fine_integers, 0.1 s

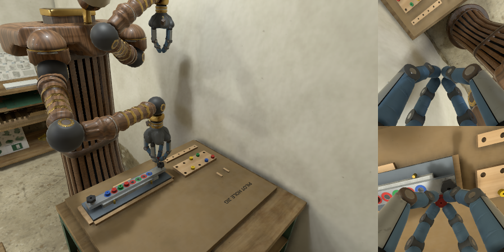R 494 -25 157, 1 1 -100, 94 35 1, 16, tips 0 -19 179, 19 0 179, 0 17 178, -17 0 179. L 289 252 621, 0 0 -100, 0 -100 0, 10, tips 0 14 179, 14 0 178, 0 -15 179, -14 0 178. Base. Camera 1169 -782 867, -49 74 -46, 82 57 4
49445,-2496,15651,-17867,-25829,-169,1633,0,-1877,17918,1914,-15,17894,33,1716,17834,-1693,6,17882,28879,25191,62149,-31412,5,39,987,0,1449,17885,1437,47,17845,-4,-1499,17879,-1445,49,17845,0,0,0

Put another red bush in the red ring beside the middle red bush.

48300,-7557,15575,-16848,-26507,-30,149,0,-770,17350,314,-148,16999,93,342,17054,-127,-14,17037,28879,25174,62172,-31403,3,39,977,0,1447,17888,1471,40,17862,-4,-1510,17878,-1479,41,17862,-18,-6,-2
